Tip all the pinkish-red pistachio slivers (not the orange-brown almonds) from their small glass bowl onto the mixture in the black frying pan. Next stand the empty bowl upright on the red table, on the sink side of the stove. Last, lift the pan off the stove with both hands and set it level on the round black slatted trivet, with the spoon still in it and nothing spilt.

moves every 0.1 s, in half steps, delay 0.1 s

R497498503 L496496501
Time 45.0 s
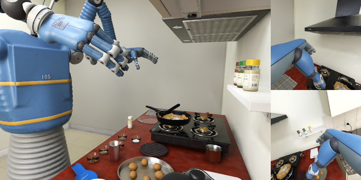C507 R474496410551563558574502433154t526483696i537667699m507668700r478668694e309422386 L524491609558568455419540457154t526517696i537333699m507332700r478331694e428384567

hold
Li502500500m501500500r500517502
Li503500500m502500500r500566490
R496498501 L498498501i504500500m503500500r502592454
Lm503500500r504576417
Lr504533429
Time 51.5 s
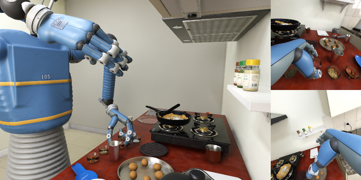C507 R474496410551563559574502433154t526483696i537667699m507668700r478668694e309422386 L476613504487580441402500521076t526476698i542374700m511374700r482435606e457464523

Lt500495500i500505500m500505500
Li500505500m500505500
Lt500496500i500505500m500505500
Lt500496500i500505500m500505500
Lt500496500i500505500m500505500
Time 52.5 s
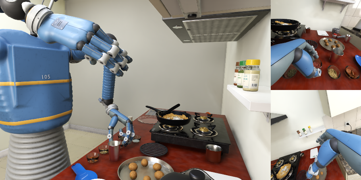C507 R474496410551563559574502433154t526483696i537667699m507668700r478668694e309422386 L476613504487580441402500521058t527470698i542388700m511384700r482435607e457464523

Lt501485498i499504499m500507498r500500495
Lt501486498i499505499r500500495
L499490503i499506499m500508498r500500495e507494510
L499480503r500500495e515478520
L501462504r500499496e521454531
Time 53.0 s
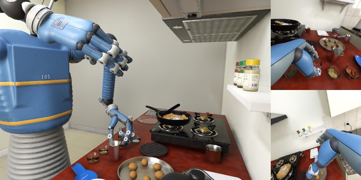C507 R474496410551563559574502433154t526483696i537667699m507668700r478668694e309422386 L476613504488580441402500521053t527466698i541389699m511384700r482435599e458462525

L504444505i500503499r500499496e514438531
L510424505r500499496
L513410506r500499496
L519408507
L520418510t500488498r500498497
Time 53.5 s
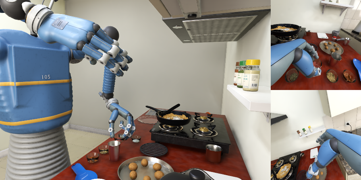C507 R474496410551563559574502433154t526483696i537667699m507668700r478668694e309422386 L478599504488580442402500520053t527466698i542391699m511384700r481434593e458445530

L518438509
L513458508e491462511
L506476504e495482504
hold
hold
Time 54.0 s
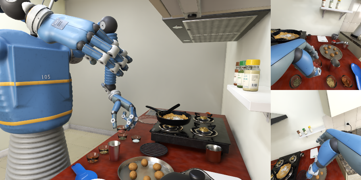C507 R474496410551563559574502433154t526483696i537667699m507668700r478668694e309422386 L481588506487580442402500521052t527466698i542391699m511384700r481432590e456436533

hold
hold
L509492508502498499500
L521484514
L546468525506494498500
L565456534510492499500
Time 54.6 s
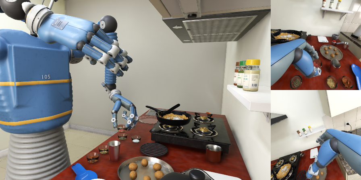C507 R474496410551563559574502433154t526483696i537667699m507668700r478668694e309422386 L483587507488581442402500520052t527466698i542391699m511384700r481432590e456433535

L587444543514488498500t499488498i500501500m499510497r500499500e477430526
L600436550516486499500e471424528
L608430554516484497500
L610428555518482496500
L610428555518482496500
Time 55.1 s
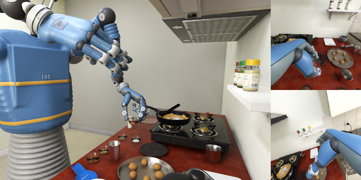C507 R474496410551563559574502433154t526483696i537667699m507668700r478668694e309422386 L503576516493586450401499511052t527465698i542390699m510384700r481431590e451417543

L610432555520484496500e475450527
L612438554520488496500e485464526
L616448555523494493500
L618464554527504493500
L623478555531512492500
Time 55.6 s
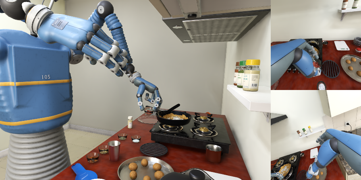C507 R474496410551563559574502433154t526483696i537667699m507668700r478668694e309422386 L528564528498593462400499502052t527465698i542391699m510384700r481431590e449407552

L625492554533520491500
L625502554535524491500
L620506552535528491500
L610506547536528488500
L592504538536528486500
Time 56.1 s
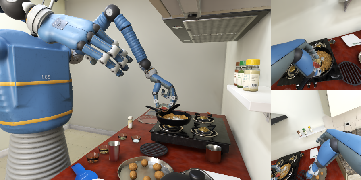C507 R474496410552563558574502433154t526483696i537667699m507668700r478668694e309422387 L554564541496599488402499519052t527465698i542391699m510384700r481431590e462411571

L566504523535528485500
L537506505534528483500e494546397
L514506491536528480500e466550335
L500508479538528480500
L495508477538528480500
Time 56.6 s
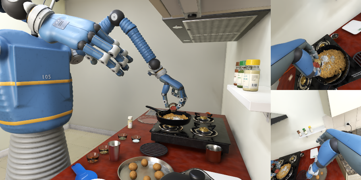C507 R474496411551563558574502433154t526483696i537667699m507668700r478668694e309422386 L567565547506599514408500539052t527465698i542391699m510384700r481431590e460418556

L491510478539526479500e432586320
L488514481539522479500e424598329
L485514480541518476500e416614336
L485516480540516474500e414618356
L486514482533512479500e430602392
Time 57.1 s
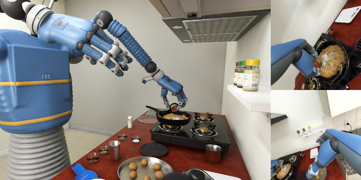C507 R474496410551563559574502433154t526483696i537667699m507668700r478668694e309422386 L567566544525589538416501554052t527465698i542391699m510384700r481431590e443436521

L487510487526508483500e453576431
L491506492518506486500e477540467
L492508496517504488500e494518489
L493506498515504489500e504506501
L492506496514504491500e508504504
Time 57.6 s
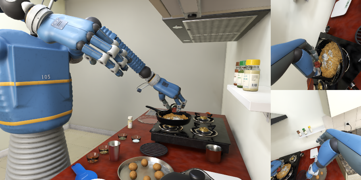C507 R474496410551563559574502433154t526483696i537667699m507668700r478668694e309422386 L567568542538578550419501559052t527465698i542391699m510384700r481431590e435444511

L492502496514504491500e510504505
L494502496514504491500e510504505
L492502496514504491500e512506505
L495502497514504491500e511512503
L493502498515506489500e508516499
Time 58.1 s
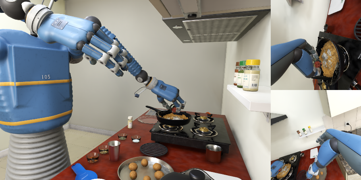C507 R474496410551563559574502433154t526483696i537667699m507668700r478668694e309422386 L566568540545569557421501561052t527465698i542391699m510384700r481431590e435443512

L492504494522506483500e507524496
L487504492528508476500t498488498e506534492
L487502492535508472500e506546487
L485502492539508471500e508554487
L485500492538508469500e510562486
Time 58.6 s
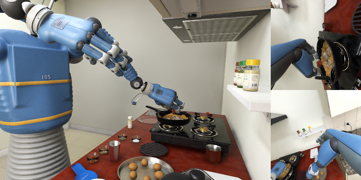C507 R474496410551563559574502433154t526483696i537667699m507668700r478668694e309422386 L564568539557549566424501565052t526465698i542391699m510384700r481431590e435447510

L483500493536508469500e515570489
L486500494534508470500e516572491
L488498495531508473500e517568494
L491498497526506477500e518562498
L493498498520504483500e520552502
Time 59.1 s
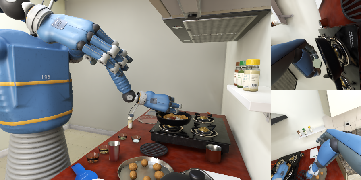C507 R474496410551563559574502433154t526483696i537667699m507668700r478668694e309422387 L562567537569517571428501569052t526465698i542391699m510384700r481431590e437459508

L496498499511502490500
hold
hold
hold
hold
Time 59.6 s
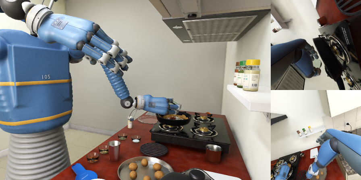C507 R474496410551563559574502433154t526483696i537667699m507668700r478668694e309422387 L562566536570508571429500570052t526465698i542391699m510384700r481431590e437462508

R501502510497498499500t500508502i500492501m500492500r500492500 L499496503497500503500e516496512
R505508515494496500500t500511502i500489501m500488500r500488500 L497492503492500507500t500488498m501511496e526478521
R510520526489492499500t500510501i500487500m500488500r500488500 L495486504485496511500e538444538
R517530534485490499500t500511500i500488500m500488500r500488500 L492480502478494517500e547422554
R519538540482488497500t500510500i500488500m500488500r500488500 L490478503477494520500e553412567
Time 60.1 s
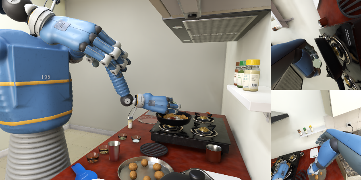C507 R475499412549565558577498436130t527496698i537650700m507653700r478653694e313421388 L561565536569516571428501569052t526466698i542391699m511384700r481431590e442453513

R519540538480488498500t500510500i500487500m500488500r500488500e560498516 L490480503475494521500e554414575
R518536536480488498500t500510500i500488500m500488500r500488500e544536488 L490480503477494520500e553422580
R520544538479486499500t500510500i500488500m500488500r500488500e538572467 L490478501474494523500e547424581
R524552543475482495500t500510500i500488500m500488500r500488500e550576471 L487474500471492526500e537418583
R531562551471478495500t500509500i500488500m500488500r500488500e560576478 L487470500466492530500
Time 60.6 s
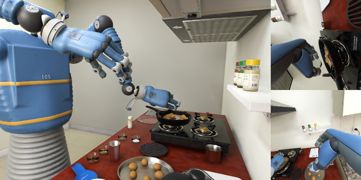C507 R480509419544573552583488446093t527513698i537630700m507633700r478633694e321426387 L558563536561540568425501566052t526466698i542391699m512384700r481431590e451433529

R534566559469478495500t500509500i500488500m500488500r500488500e565574485 L487470504464490531500e518418582
R534566560469478495500t500509500i500488500m500488500r500488500 L484470503462490531500e510424577
R534566560469478495500t500510500i500488500m500488500r500488500 L479474500462490531500
R534566559468476493500t500510500i500488500m500488500r500488500 L466480492462492531500
R534566559468476493500t500511500i500488500m500488500r500488500 L451488486459492530500t501488498
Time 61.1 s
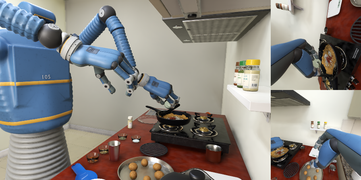C507 R488524431538583540591475466058t527528698i537610700m507613700r478613694e333438385 L553559534545569557421501561052t526466698i542391699m512384700r481431590e452415547

R533568557468476493500t500511500i500488500m500488500r500488500 L435498481459492530500
R532568559469478495500t500512500i500495500m500489500r500489500 L422506475459492528500
R531568557469478495500t500512500i500495500m500495500r500495500 L413512471461492527500
R532568559467478496500t500513500m500496500r500497500 L408516469461492527500
R531568557467476496500t500504498i500496499m500498499e576552528 L407516467461492527500
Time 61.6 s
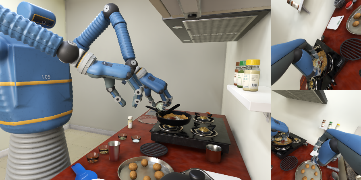C507 R495540442534590526594467490027t527546699i537598700m507599700r478600694e347446389 L536562527526590535418502557052t527466698i542391699m512384699r481431590e457406568

R531570557467476496500t501513496i500491497m500495498e576548532 L408518469461492527500
R530570555468476493500t500505499i500498500m500499500e572548534 L408520469461492527500
R531568557468476493500t501514497i500495498m500497499e574546539 L408520469459492528500
R531568557468478493500t502521494i500491497m500495498 L408524469459492528500
R529568558469478495500t499495502i500505501m500502501 L409532471459492530500
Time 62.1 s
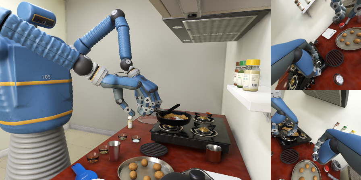C507 R502555453534594509593465515001t528565694i537589697m507594698r478599694e362454396 L516567518507600507414502551052t527466698i542391699m512384699r481431590e466410594

R529570558469476495500 L409546471459492528500e573612622
R529570556467476496500 L409562471456492527500
R529572556467476496500 L410576470455494525500
R528568554468478493500 L416586473455494525500e560672590
R528568554469478495500 L418592474457492522500e548662558
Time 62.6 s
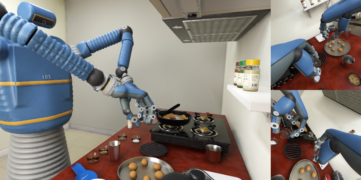C507 R510571464536593493587470539020t526552698i537598699m507598700r478599694e376461408 L497580509489597477411501546052t527466698i542391699m512384699r481431590e481438619

R527566550469478495500 L416594475457492522500e538656538
R527570550469478495500 L418596474459492522500e531652524
R527574550471478495500 L426598478462494520500e524642503
R527580546471478495500 L438598482469496516500e518632490
R527584539473480496500 L454592488476496512500e512618486
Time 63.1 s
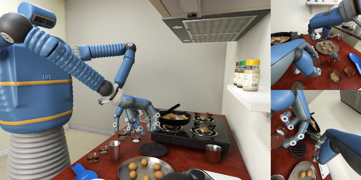C507 R517587474541589479578478559020t526552698i537598699m507598700r478599694e389469422 L480600502478584451409500542052t527466698i542391699m512384699r481431590e487467622

R527584531475482495500 L470580493
R523576524480486496500 L483564499493498504500
R518562515484488497500 L492546501
R511542509491492497500 L496528501
R506526504495494497500 L496514499t500493499i499500500m500506498
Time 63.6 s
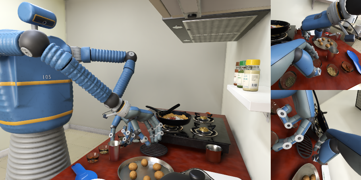C507 R523603479545585471571487569020t526552698i537598699m507598700r478599694e396480434 L477613501475580445409500541052t527466698i542391699m512384699r481431590e488481620

Lt500499500i499500500m500501500
Lt500501500i500499500m500499500
Lt500503500i500497500m500497500
Lt500504500i500496500m500496500
Lt500507500i500489500m500493500r500501503
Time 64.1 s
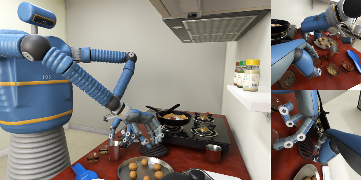C507 R523605479546584471570487570020t526552698i537598699m507598700r478599694e396482434 L477614501476580445409500541059t527469698i542388699m511381700r481431590e488482620

Lt499508500i500485501m500493500r500502508
Li500489501m500495500r500502508
Lr500501509
Lr500502508
Lr500502506
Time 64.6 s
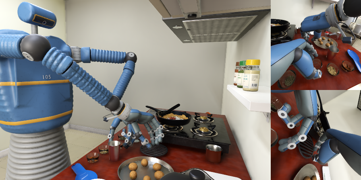C507 R523605479546584471570487570020t526552698i537598699m507598700r478599694e396483434 L477614501476580445409500541077t526477698i542374700m512374700r482434603e488482620

hold
Lr500500502
Lr500500501
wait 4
R494494500 L496496499
L495496497
R493494498
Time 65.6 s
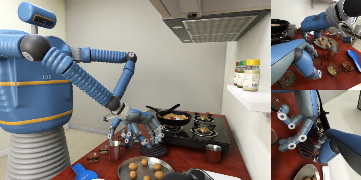C507 R523604480546584471570487570020t526552698i537598699m507598700r478599694e395482434 L477614501476580445409500541077t526477698i542374700m512374700r482435606e488482620

hold
hold
hold
R499504498 L499486503
R504512492501500497500 L501474508
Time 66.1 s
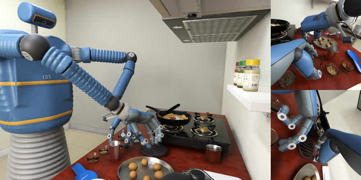C507 R523604479546584471570487570020t526552698i537598699m507598700r478599694e395482433 L476613501476580445409500541077t526477698i542374700m512374700r482435606e488481619

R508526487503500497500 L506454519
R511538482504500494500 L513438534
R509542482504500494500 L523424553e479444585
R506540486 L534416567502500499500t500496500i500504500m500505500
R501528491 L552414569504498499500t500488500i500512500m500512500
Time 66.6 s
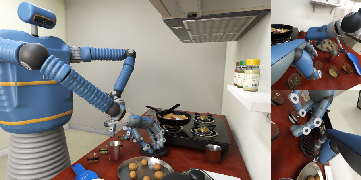C507 R526613476547584473570484570020t526552698i537598699m507598700r478599694e394494432 L481601509477580445408500540076t526476698i542375700m511375700r482435606e485471633

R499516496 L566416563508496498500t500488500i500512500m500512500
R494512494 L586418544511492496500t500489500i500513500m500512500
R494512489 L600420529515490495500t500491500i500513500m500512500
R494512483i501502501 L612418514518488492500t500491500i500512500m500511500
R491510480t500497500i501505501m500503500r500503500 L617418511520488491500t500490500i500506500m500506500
